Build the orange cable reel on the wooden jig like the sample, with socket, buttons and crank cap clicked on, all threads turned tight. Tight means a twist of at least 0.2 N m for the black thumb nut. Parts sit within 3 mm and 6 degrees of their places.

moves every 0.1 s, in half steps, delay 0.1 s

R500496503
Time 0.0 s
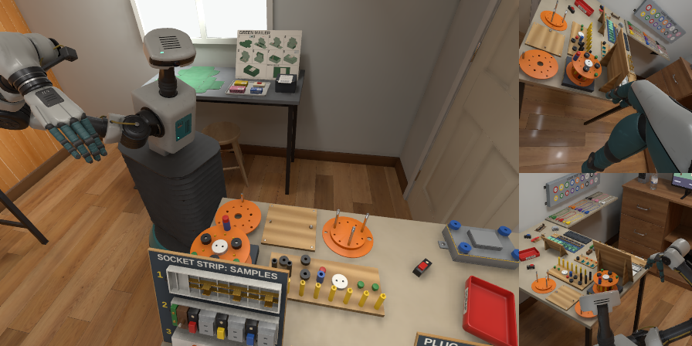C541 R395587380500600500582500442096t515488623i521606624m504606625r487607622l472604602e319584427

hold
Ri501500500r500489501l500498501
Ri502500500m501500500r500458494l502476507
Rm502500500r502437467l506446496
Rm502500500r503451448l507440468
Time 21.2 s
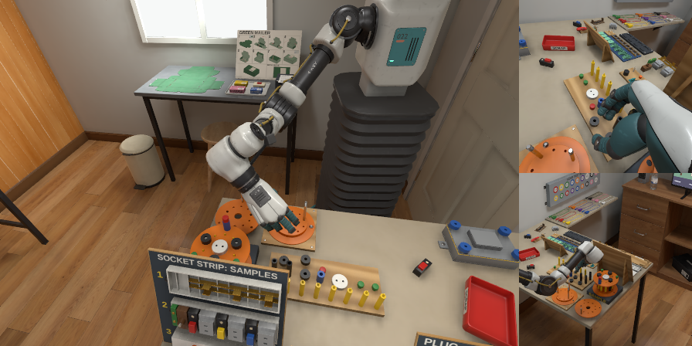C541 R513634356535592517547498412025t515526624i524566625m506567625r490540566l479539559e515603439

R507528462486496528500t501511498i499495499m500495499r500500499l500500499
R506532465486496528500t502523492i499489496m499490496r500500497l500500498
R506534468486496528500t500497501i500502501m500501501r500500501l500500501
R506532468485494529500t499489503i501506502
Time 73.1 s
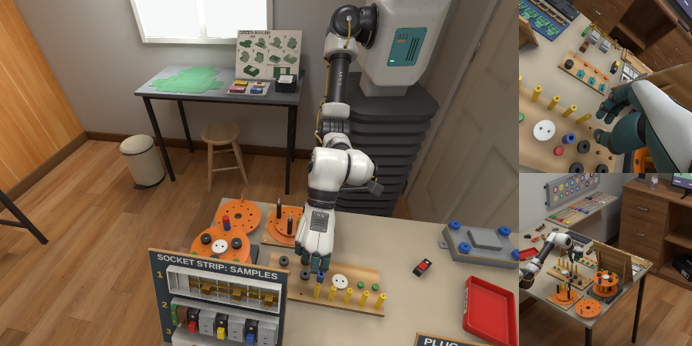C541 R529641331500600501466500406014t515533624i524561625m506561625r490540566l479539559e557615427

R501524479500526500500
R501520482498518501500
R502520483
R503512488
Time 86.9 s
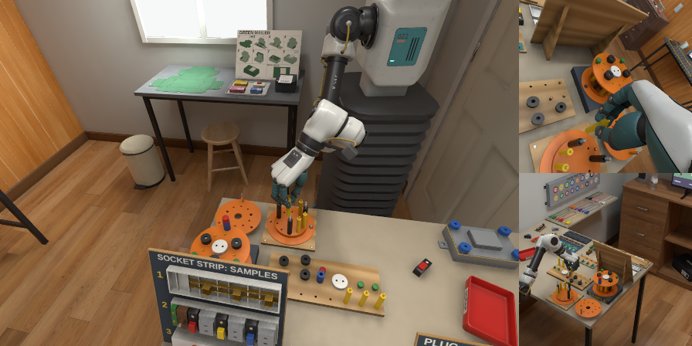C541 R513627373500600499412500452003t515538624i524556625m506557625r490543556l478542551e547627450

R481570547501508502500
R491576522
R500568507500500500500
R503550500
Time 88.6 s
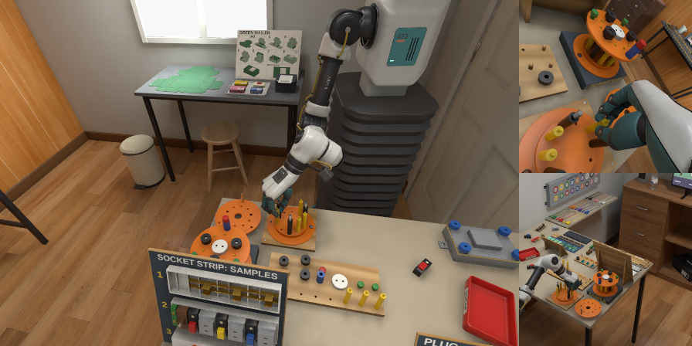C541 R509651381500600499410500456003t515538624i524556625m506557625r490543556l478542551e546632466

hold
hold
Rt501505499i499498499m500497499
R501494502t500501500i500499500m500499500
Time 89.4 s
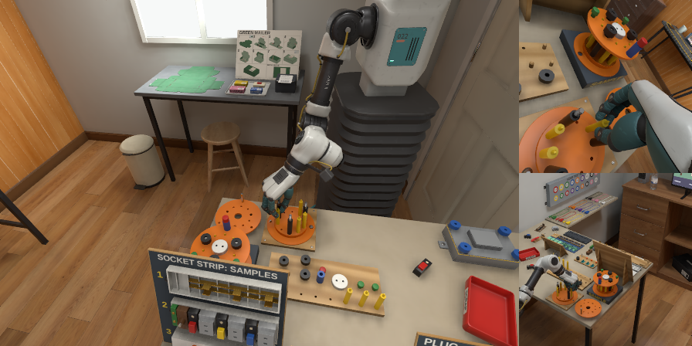C541 R509651381500600499410500456012t515534625i524560625m506561625r490543556l478542551e546632466

Rr500499502l500499501
R502494499r500498506l501498505
R503476498r500499505l500498504
R506456495r500497504l501499506
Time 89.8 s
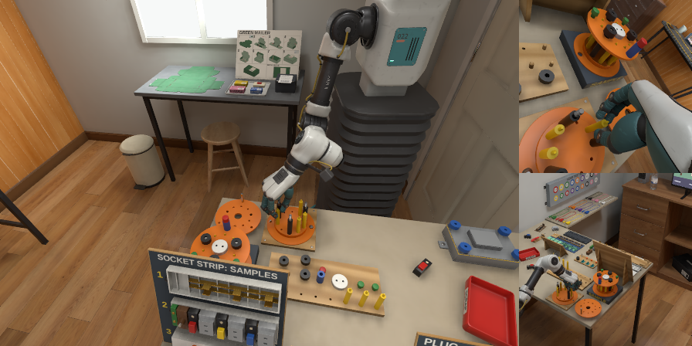C541 R509650381500600500410500456014t515533625i524561626m506562626r490541561l478540555e546632465

R514444479500494500500r500498504
R524446462500486500500l501499504
R533454450500476500500
R536462445500466500500r500501501
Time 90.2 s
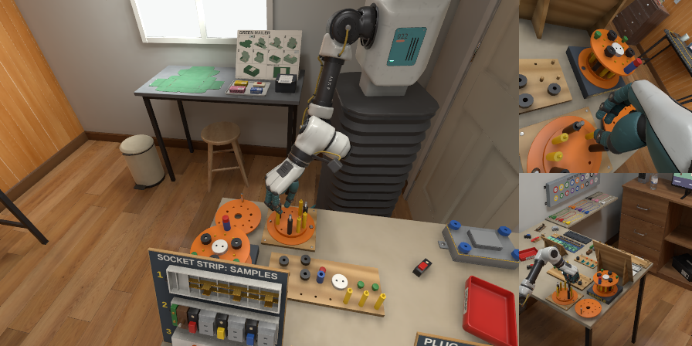C541 R513639374500600500415500447014t515533625i524561626m506562626r490539565l479539559e549630455

R540468440500462500500r500501501
R542470433500462500500r500501501
R547476429500462500500
R546482428498462501500
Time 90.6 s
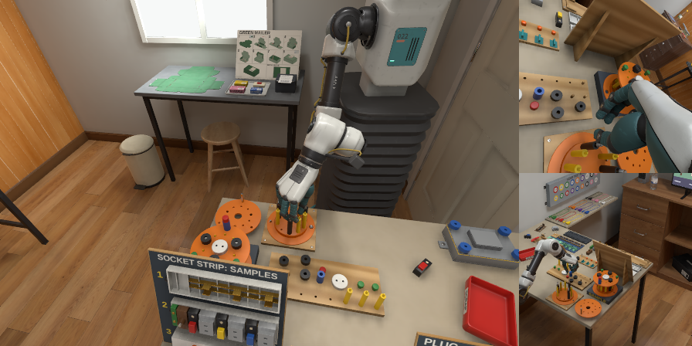C541 R522633360500600500433500426014t515533625i524561626m506562626r490540566l479539560e555626444

R547492429498462501500
R545500431500462500500
R545512431500460500500
R542520433499462498500
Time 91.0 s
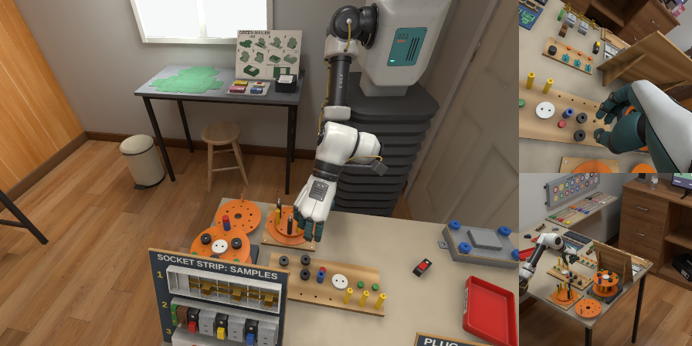C541 R532634344500600501457501410014t515533625i524561626m506562626r490540566l479539560e560621435

R543530435499462498500
R543534435497462500500
R539534443498462501500
R536530448498464501500
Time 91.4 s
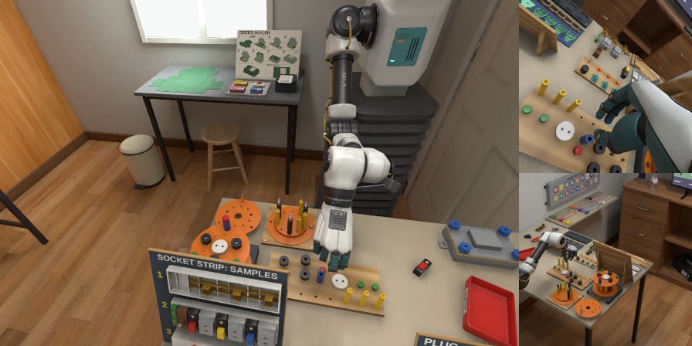C541 R540641330500600501484501401014t515533625i524561626m506562626r490540566l479539560e562616428

R527522459497472500500
R521516471499480498500
R516512478500490500500
R514508482
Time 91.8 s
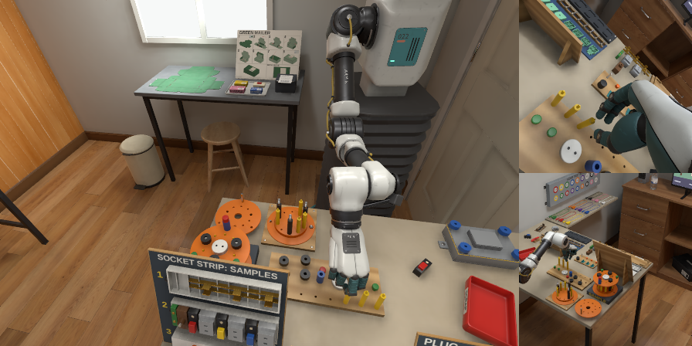C541 R545646323500600501500501400014t515533625i524561626m506562626r490540566l479539560e563612422

R510504490
hold
hold
hold
hold
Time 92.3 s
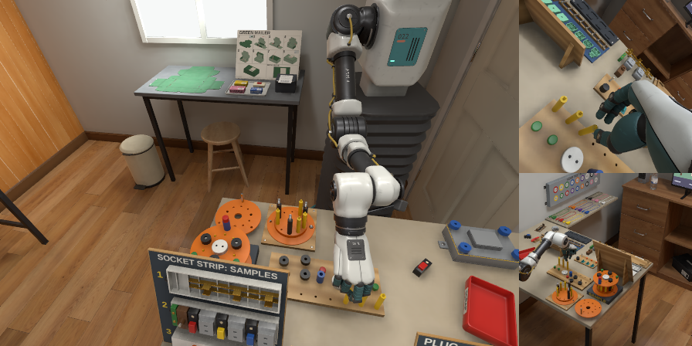C541 R546647321500600500500500400014t515533625i524561626m506562626r490540566l479539560e563611421

R502508503499498498500t500497500i500503500m500503500
R501520504
R501528504m500502500
R502524503
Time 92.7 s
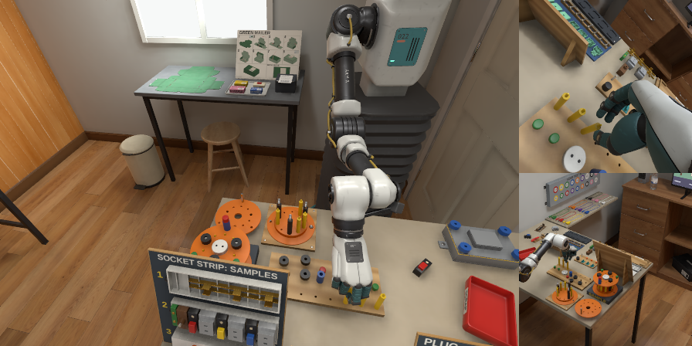C541 R546651322500600500501500400019t515530625i524564626m506564626r490540566l479539560e563612422

R504516502498500501500
R504508502
R501502502
R501500502
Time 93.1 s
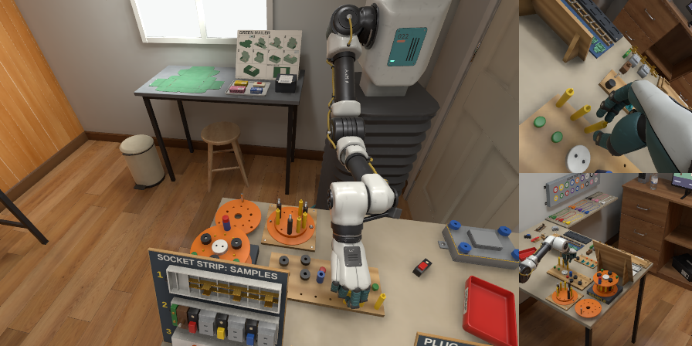C541 R546654322500600500501500400020t515530625i524564626m506564626r490540566l479539560e563612423

hold
hold
Rt500507500i500494500m500494500
R502498503
Rt500506500i500494500m500494500
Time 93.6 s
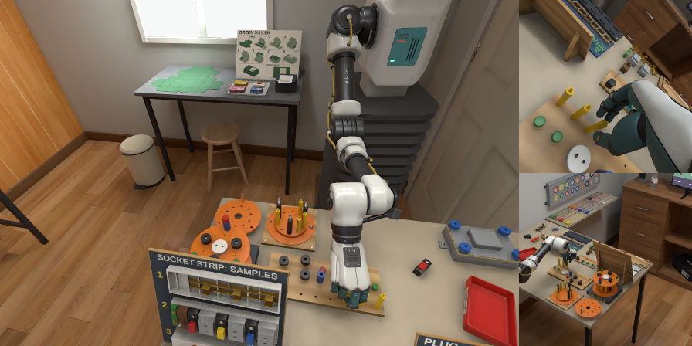C541 R546654321500600500501500400013t515533625i524561626m506561626r490540566l479539560e563612423

Rt500506500i499494500m500494500
Rt500506500i499494500m500494500
Rt500503499i499497499m500498499
Rt501507497i499497498m500498498r500500499l500500499
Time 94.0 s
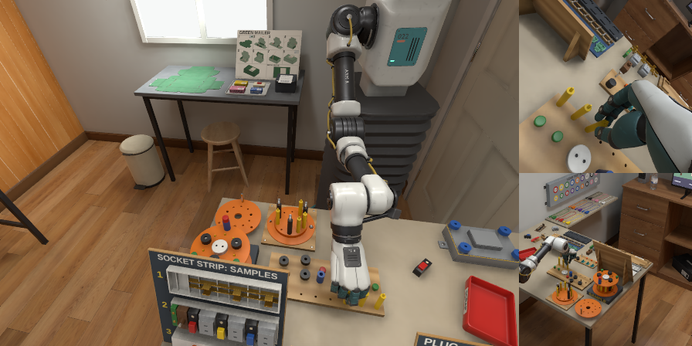C541 R546654322500600499501499400005t514536626i524556627m506556627r490540566l479539560e563612423

Rt502512495i499495497m500496497r500500497l500500497
Rt502511496i499495498l501500497
Rr500500497
Rt501509497r500500497l501501497
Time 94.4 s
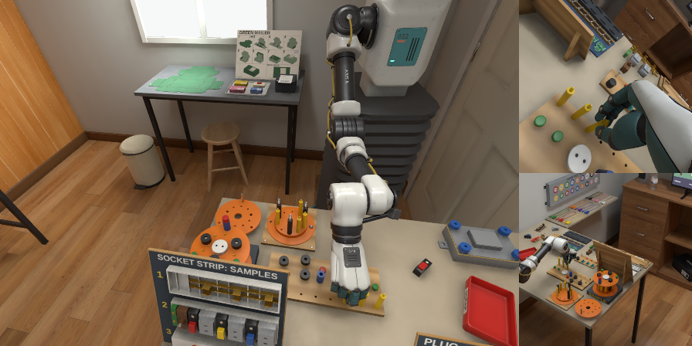C541 R546655322500600500501500400003t515538624i524556626m507556625r490540563l479539557e563612423

hold
R503494500r500500497l500500498
R501478502r500500497l500500498
R501458504
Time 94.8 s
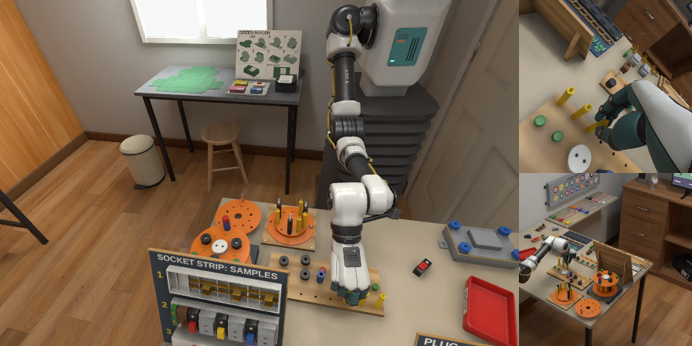C541 R546654322500600500501500400004t515538624i524556626m507556625r490540559l479539554e563612423

R495442519500498500500
R488434534500492500500r499501499l500501498
R480432550500480500500
R476432561500470500500
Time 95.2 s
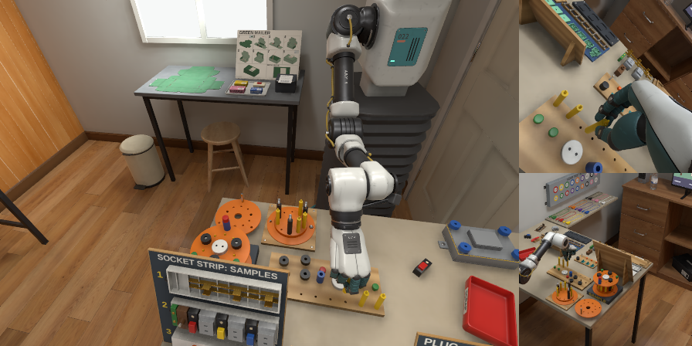C541 R544642326500600499505499400004t515538624i524556626m507556625r490541557l479540552e560614426

R470434570502464499500r500501499l500501499
R468432577502464499500
R467436583502464499500
R467442585500464500500r500502499l500501500
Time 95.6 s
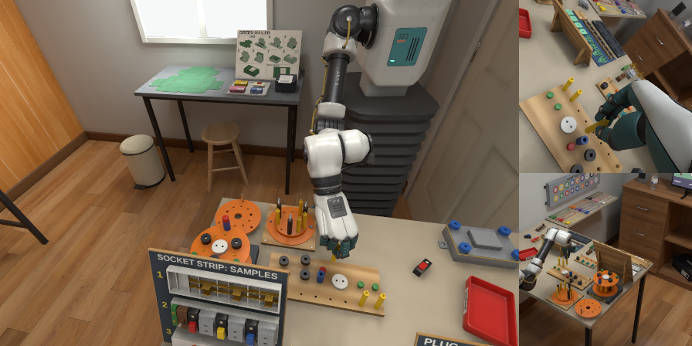C541 R537629341500600499529499404004t515538624i524556626m507556625r490542556l478541551e544617433

R464458585500462500500
R464478588502462499500
R464502588502462499500
R464522588502462499500
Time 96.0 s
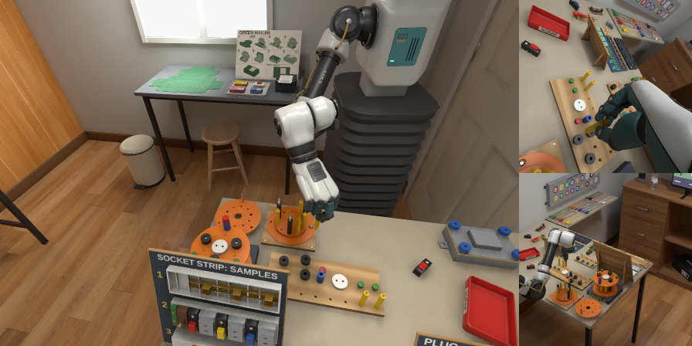C541 R529622359499600499554500416004t515538624i524556626m507556625r490543556l478542551e521614448

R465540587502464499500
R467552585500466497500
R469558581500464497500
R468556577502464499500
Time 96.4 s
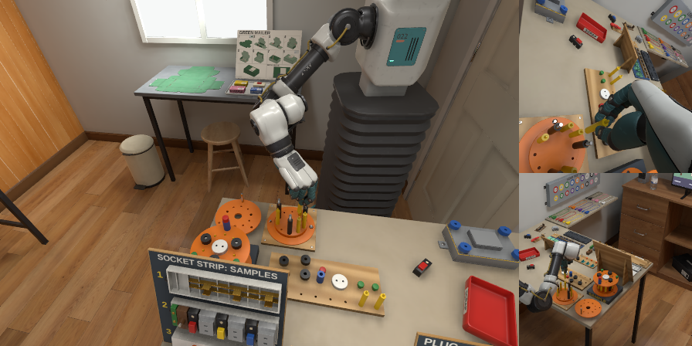C541 R521632377500600500574500433003t515538624i524556626m507556625r490543556l478542551e501604470

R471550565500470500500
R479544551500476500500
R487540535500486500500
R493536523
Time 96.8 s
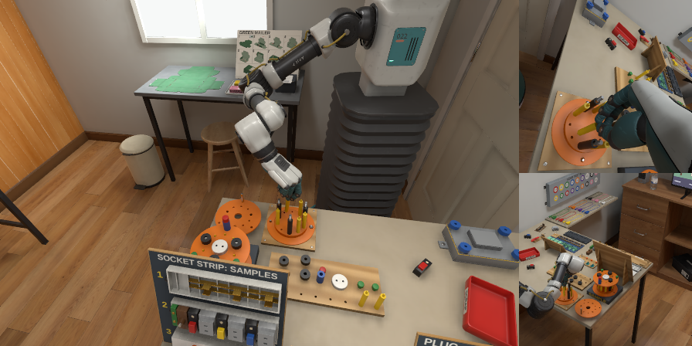C541 R515643390500600500587500450000t515544623i523553625m506553624r490543556l478542551e495595479

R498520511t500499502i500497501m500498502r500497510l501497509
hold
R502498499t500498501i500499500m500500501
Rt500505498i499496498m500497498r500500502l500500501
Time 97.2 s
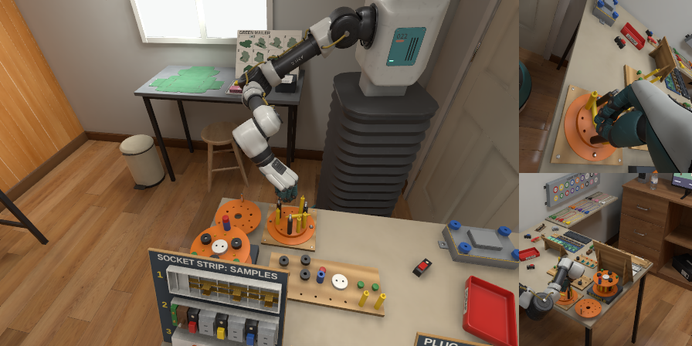C541 R514647392500600500587500450000t515541625i524552626m507552626r490540565l479539559e495595481

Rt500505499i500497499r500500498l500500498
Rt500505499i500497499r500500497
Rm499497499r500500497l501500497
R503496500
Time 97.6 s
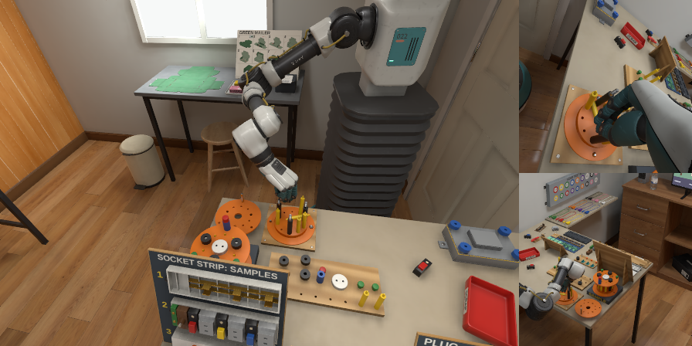C541 R514647392500600500587500450000t515542624i524551626m507551625r490540563l478539558e495595481

R510490503497494502500t500500499i499501500m500501500l501500500
R518482504494488505500t500493500i501509501m500508500r500500502l500500502
R525474503490480507500t500488500i501512500m500513500r500501503
R528472504489474508500t500488500i500511499r500500502l500500502
